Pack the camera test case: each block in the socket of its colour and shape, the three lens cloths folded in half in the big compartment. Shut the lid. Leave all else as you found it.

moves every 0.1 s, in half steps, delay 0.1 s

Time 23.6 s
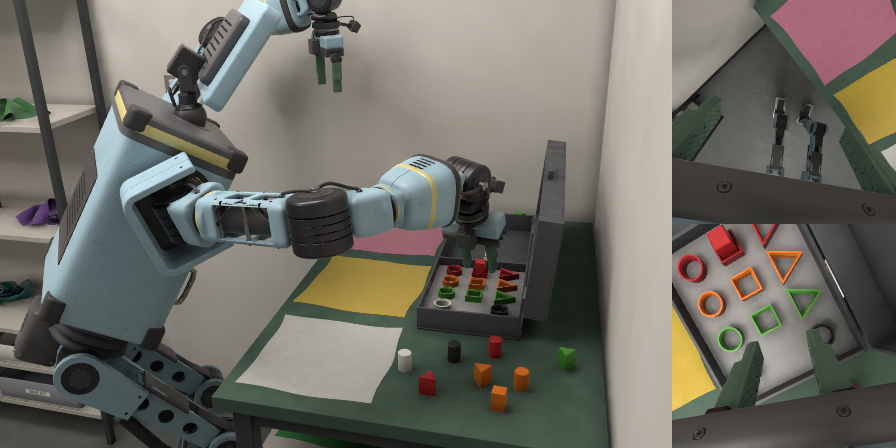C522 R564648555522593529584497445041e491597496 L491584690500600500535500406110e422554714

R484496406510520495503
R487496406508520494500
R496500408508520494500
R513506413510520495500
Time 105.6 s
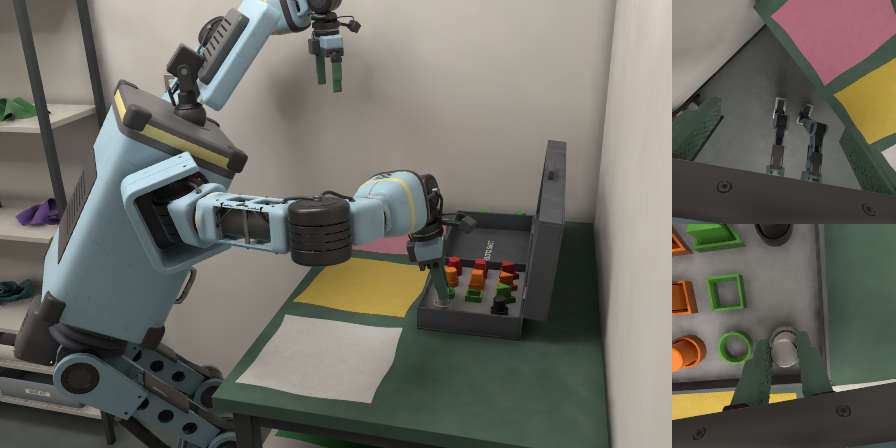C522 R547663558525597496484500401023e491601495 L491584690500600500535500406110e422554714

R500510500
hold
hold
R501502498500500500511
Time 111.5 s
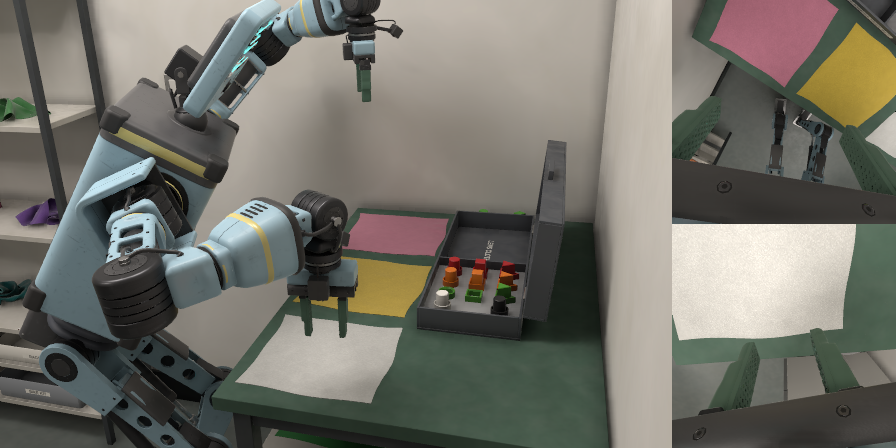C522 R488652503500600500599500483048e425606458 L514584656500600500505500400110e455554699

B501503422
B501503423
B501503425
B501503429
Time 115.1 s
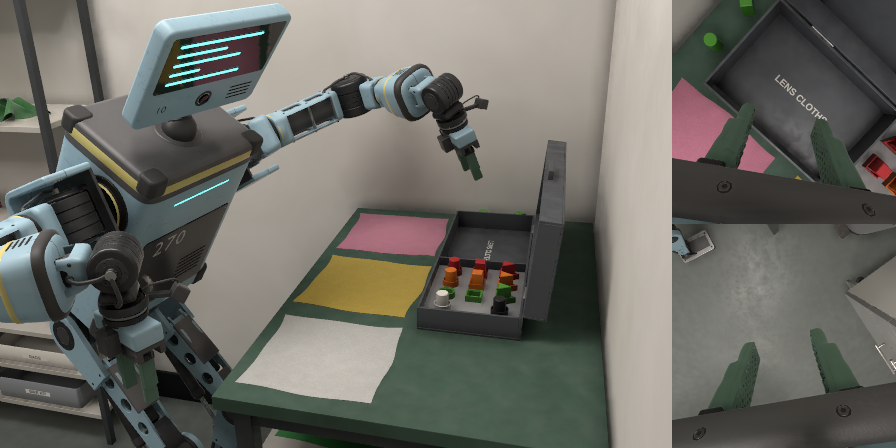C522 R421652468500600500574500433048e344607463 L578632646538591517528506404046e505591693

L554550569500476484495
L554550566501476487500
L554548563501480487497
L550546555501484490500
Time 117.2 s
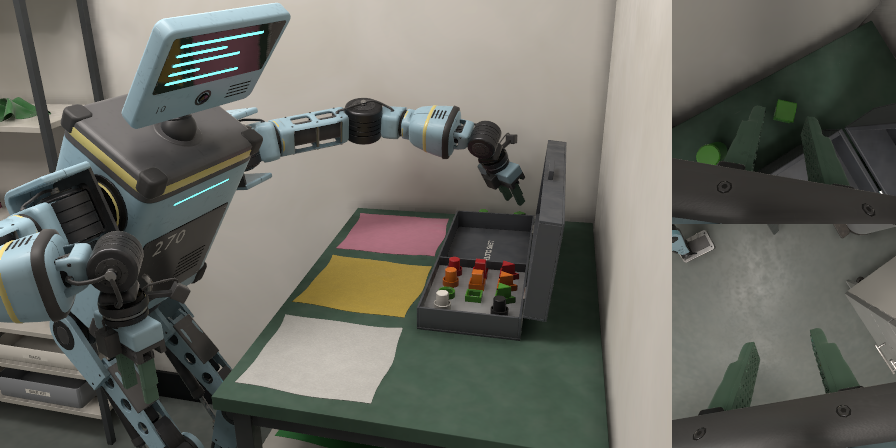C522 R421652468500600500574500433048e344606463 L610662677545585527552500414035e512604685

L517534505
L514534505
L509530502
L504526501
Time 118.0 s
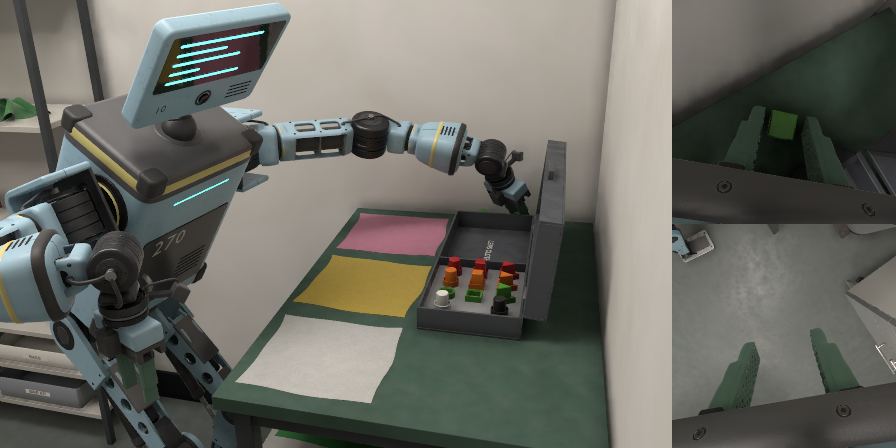C522 R421652468500600500574500433048e344606463 L614673678545585527551500414035e515612678

L500500500
hold
L500500500500500500495
hold
L500500500500500500495
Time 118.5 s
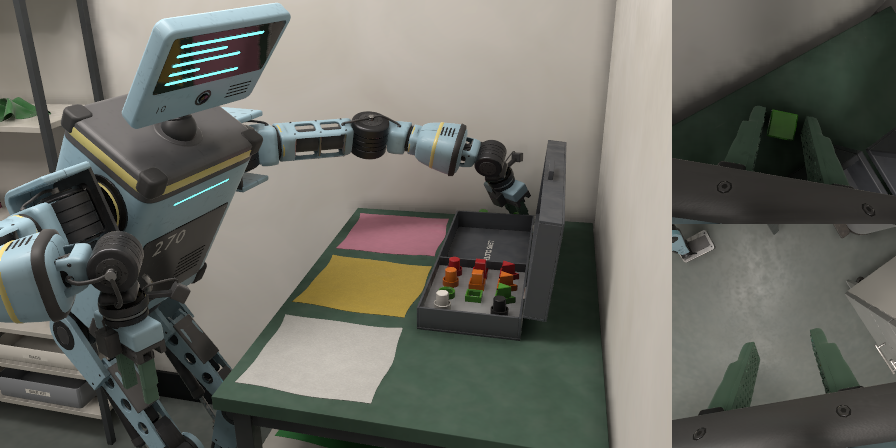C522 R421652468500600500574500433048e344606463 L614674678546585527551500414030e515612678

hold
L500500500500500500495
hold
L500500500500500500495
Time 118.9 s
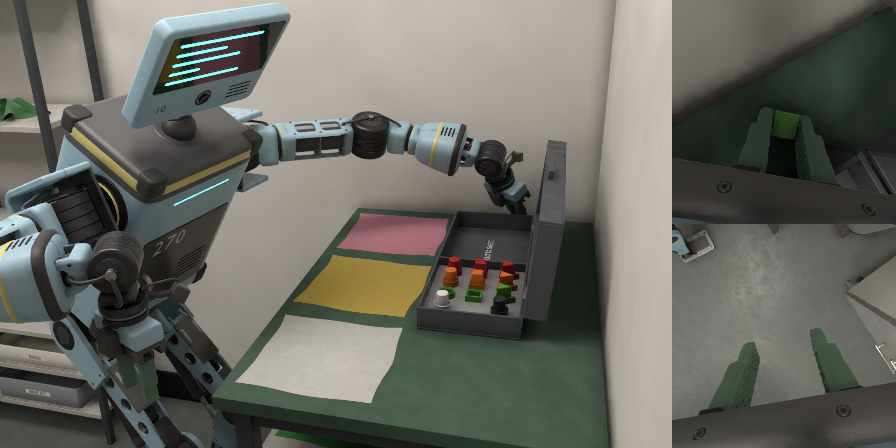C522 R421652468500600500574500433048e344606463 L614674678546585527551500414022e515612678

hold
L500500500500500500495
L500500500500500500504
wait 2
L500492500
L500482500
L499468502
L499454502e499474507
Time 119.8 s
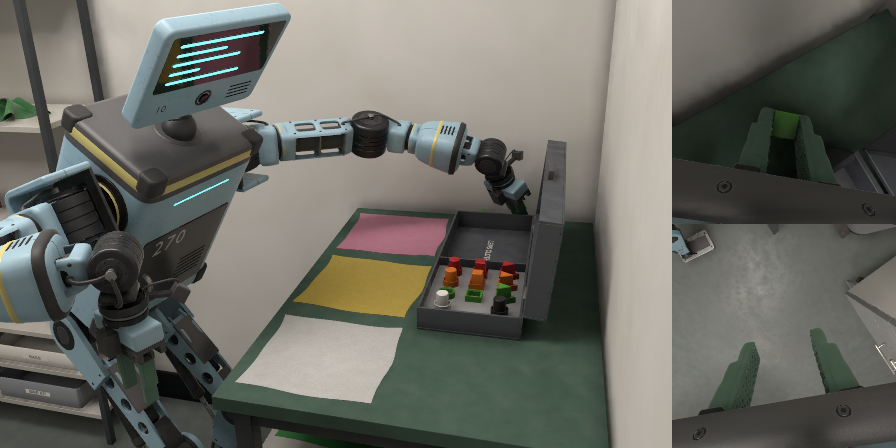C522 R421652468500600500574500433048e344606463 L614672678546585527551500414021e515611678

L495442496500502500500e498466511
L489436488500504500500e489462522
L474442472500510500500
L457452455500518500500
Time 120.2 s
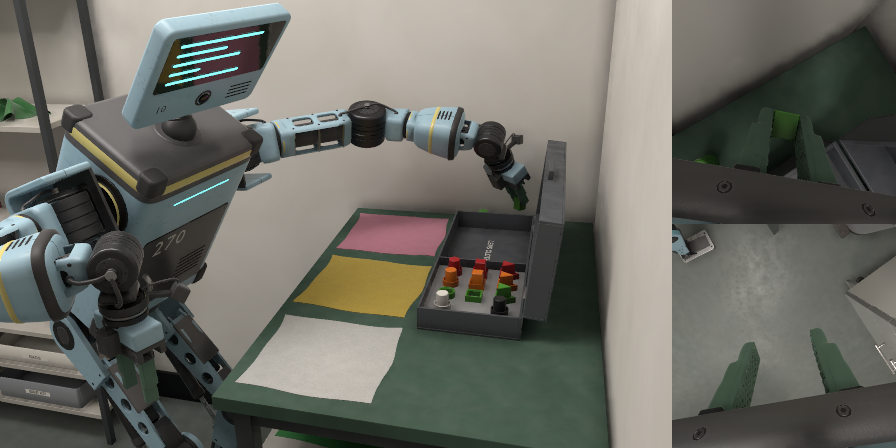C522 R421652468500600500574500433048e344606463 L612658677546585526549500413021e512602684

L446466437500522500500
L444476424499522502500
L446484416499522502500
L450490411500522500500e495492509
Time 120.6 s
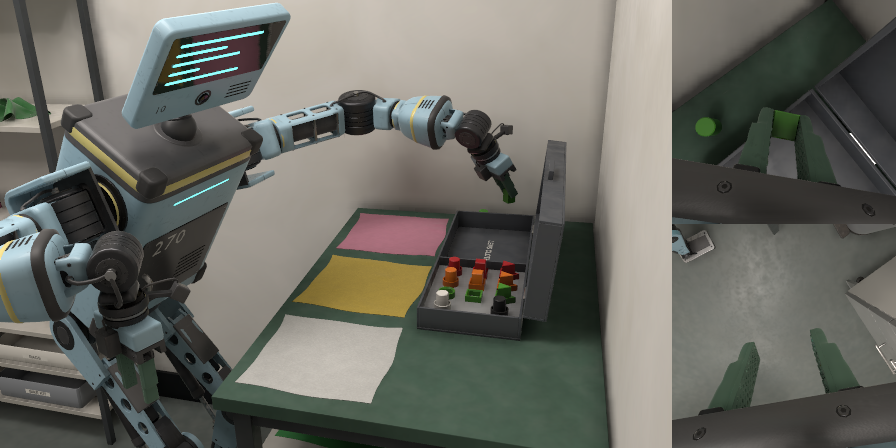C522 R421652468500600500574500433048e344606463 L602652665550585519536500407021e508600692

L452494410500520500500e498486499
L453494408499518502500
L453496408499518502500
L456494408500518500500
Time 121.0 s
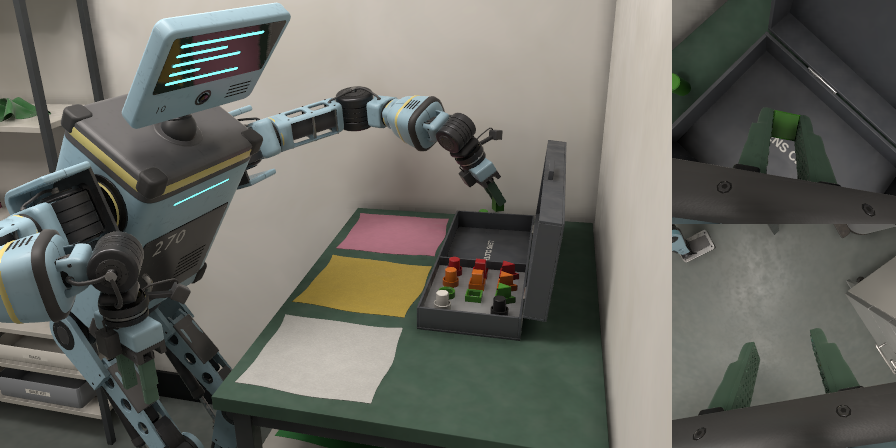C522 R421652468500600500574500433048e344606463 L591650645552585511521500402021e507598693

L457498406500518500500
L457498406500518500500e514488469
L462498407500518500500e515482462
L464498407500518500500e516484458
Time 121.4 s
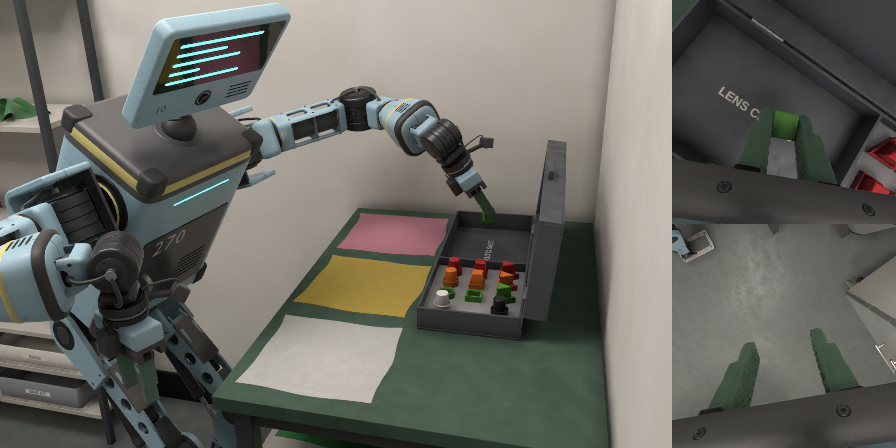C522 R421652468500600500574500433048e344606463 L580649622553585503506500400021e511595685

L467500407499516502500
L470500404499518502500
L473506407500518500500
L476504407498516499500e515492441
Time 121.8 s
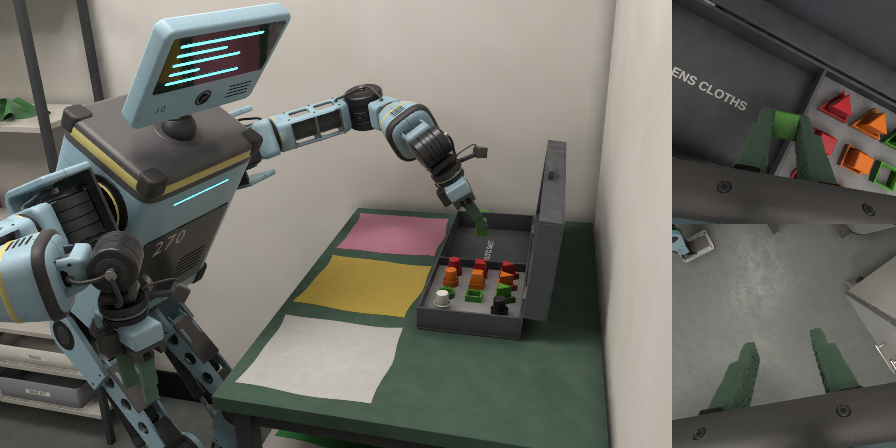C522 R421652468500600500574500433048e344606463 L573649602553585496493500400021e515594673

L478504406500516500500e513492437
L478502406500516500500e512498436
L476504407500518500500e509496433
L477506411500516500500
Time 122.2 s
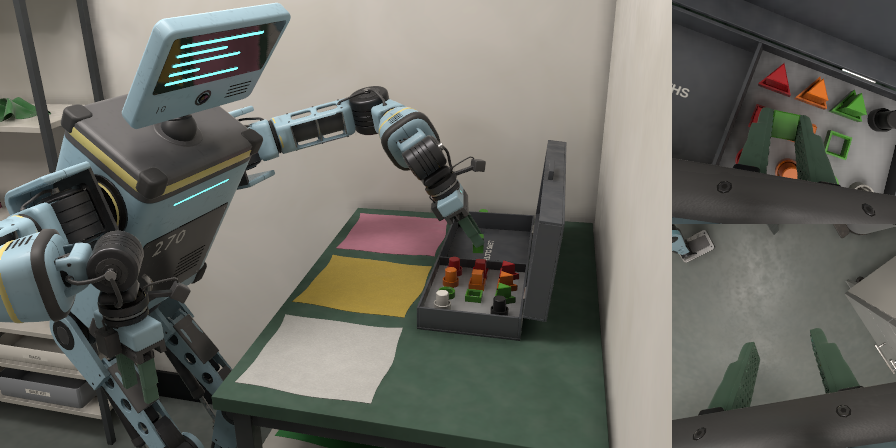C522 R421652468500600500574500433048e344606463 L568650584552585490483500402021e517593662

L481510422498514499500
L485520439498512499500
L492530464
L496534486500502500500
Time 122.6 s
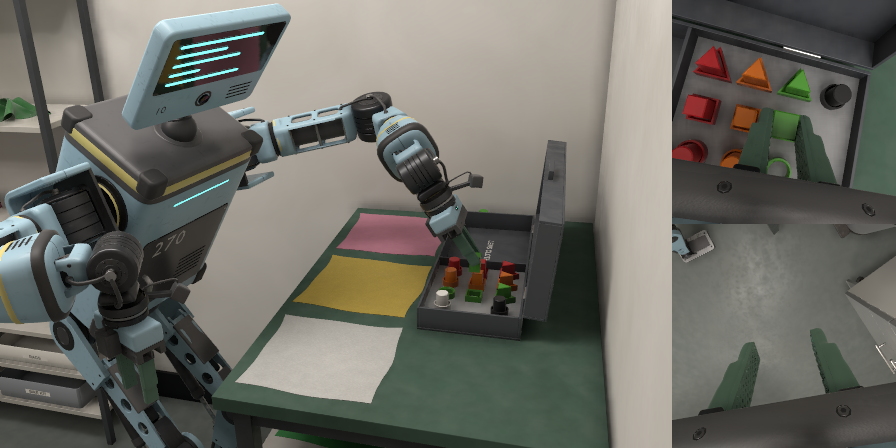C522 R421652468500600500574500433048e344607463 L564653566551585484471499404021e518595648

L500528497
L500520500
hold
L500504500
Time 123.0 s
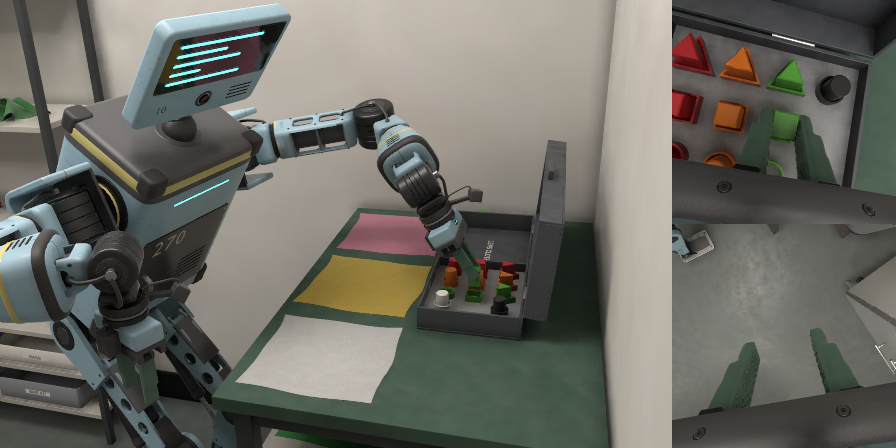C522 R421652468500600500574500433048e344607463 L563659565551585484471499404021e518598648

hold
hold
L500502500
L500506500499502502500
L500510500e500500503
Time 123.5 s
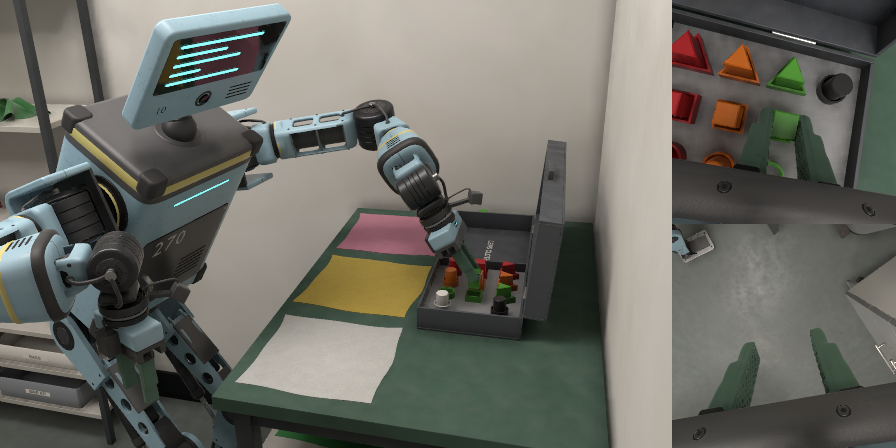C522 R421652468500600500574500433048e344607463 L563660565550585484471499404021e518598648

L500512503e502498501
L500512500500500503500
L500512500
L498510499
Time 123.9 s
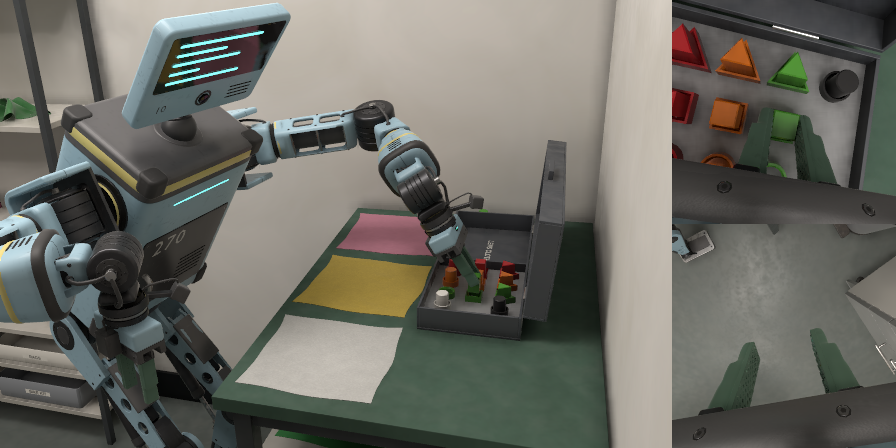C522 R421652468500600500574500433048e344606463 L563662565549585483470498404021e518598648

L500512500
L500512500
L500512500
L500512500
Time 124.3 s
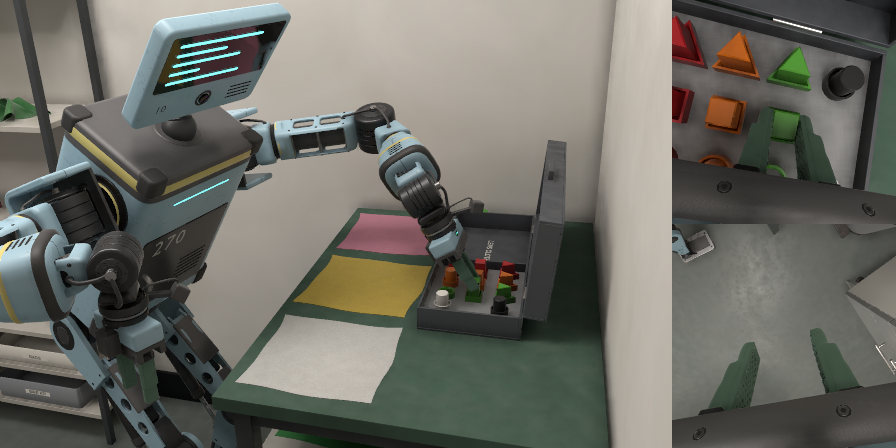C522 R421652468500600500574500433048e344606463 L563665565549586483470498404021e519600647

L500510500
hold
L500502500
hold
hold
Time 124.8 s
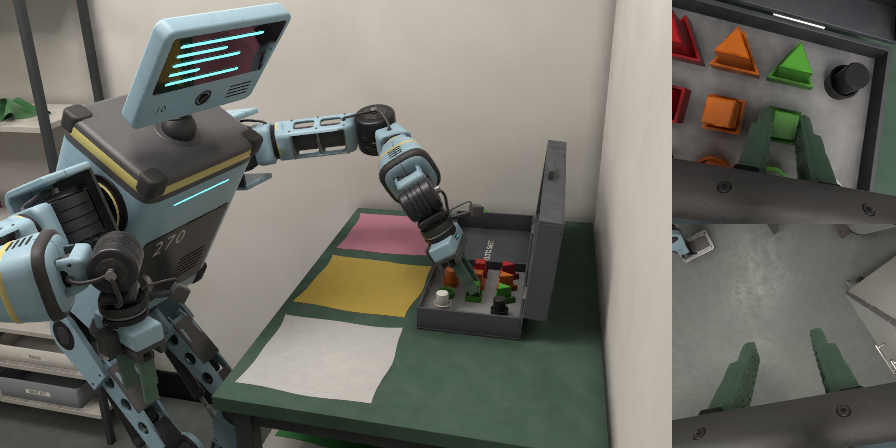C522 R421652468500600500574500433048e344606463 L563666565549586483470498404021e519601647

L500500500500502500511
hold
hold
hold
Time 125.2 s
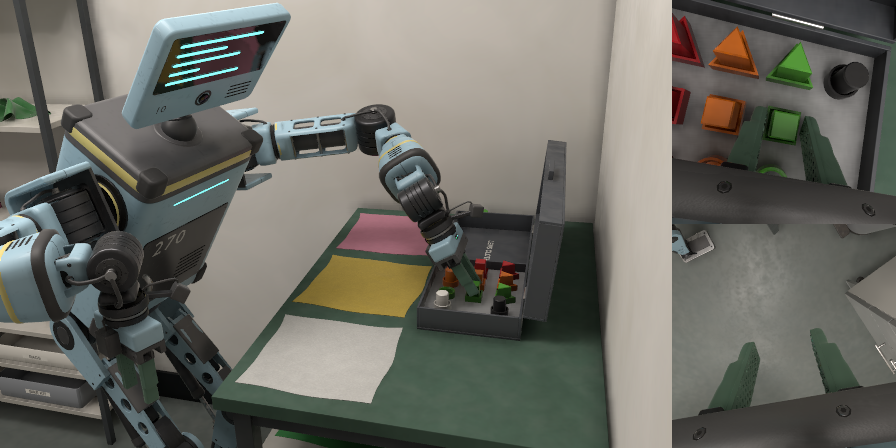C522 R421652468500600500574500433048e344606463 L563666565549586483470498405032e519601647

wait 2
L500494500
L500484500
L500468500
L500456503
L501448511500496500500e495472514
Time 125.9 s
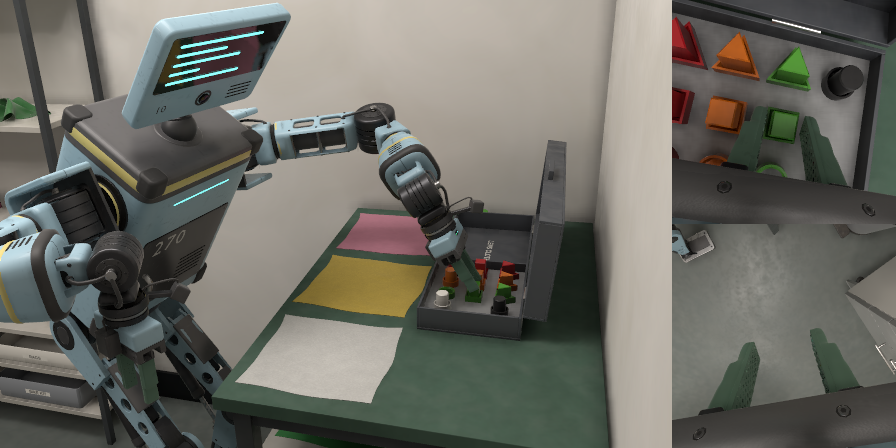C522 R421652468500600500574500433048e344606463 L563663565549586483470498405032e519599648

L503450527499494502500e496468520
L509462553499488502500
L515480583500480503500
L517492595500478503500
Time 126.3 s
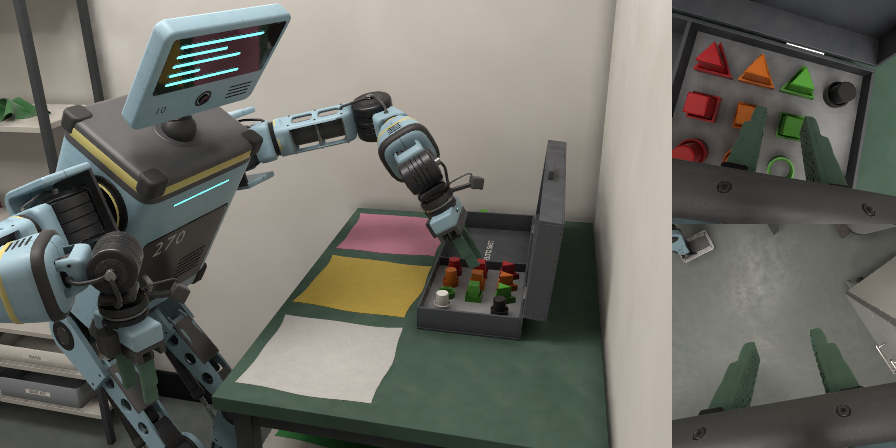C522 R421652468500600500574500433048e344607463 L564653572549586485475498403032e518594654

L518494598500478503500
L516494600502478501500e487496566
L516494600502476501500e484494563
L515494601500476503500e482502566
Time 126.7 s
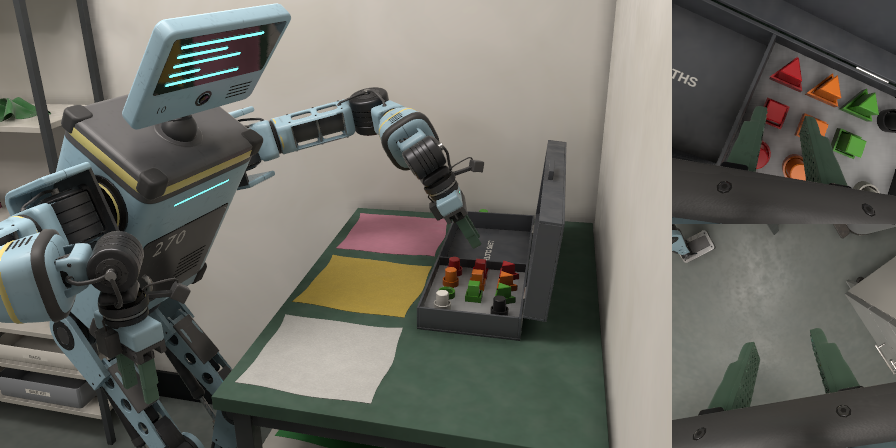C522 R421652468500600500574500433048e344607463 L568651593550587493491498400032e516594669

L516496600500478503500e481504561
L518494601500478503500
L518494598500478503500
L518498598500478503500
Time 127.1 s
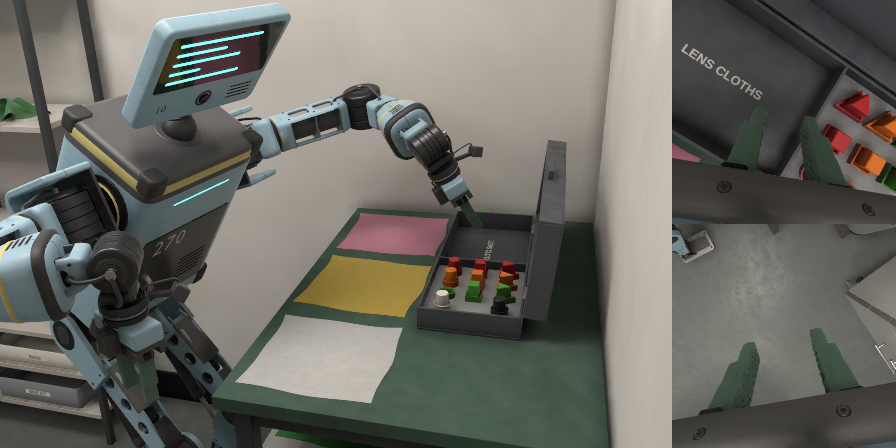C522 R421652468500600500574500433048e344606463 L572650615549587502509497400032e511594683

L520500598500478503500
L522502599500476503500e478504540
L523504598502476501500
L526504595502478501500
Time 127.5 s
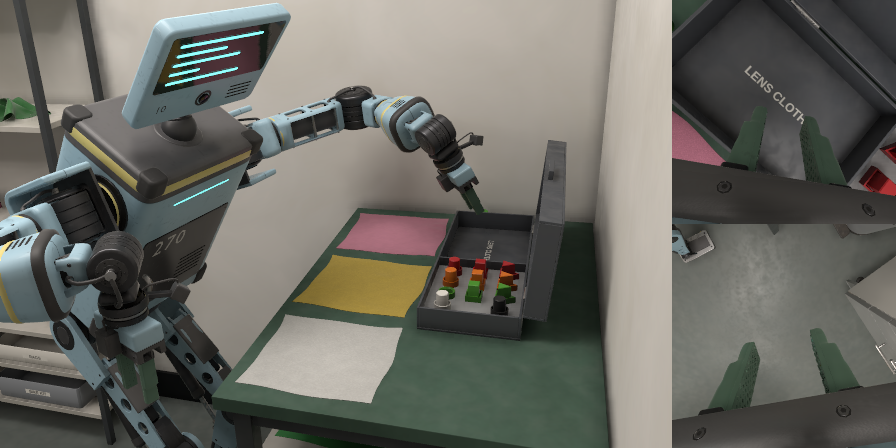C522 R421652468500600500574500433048e344606463 L577650639545588511528498404032e505597696

L529506595500478503503
L529508595500478503500
L527508596500478503500
L527508596500478503500e491504513
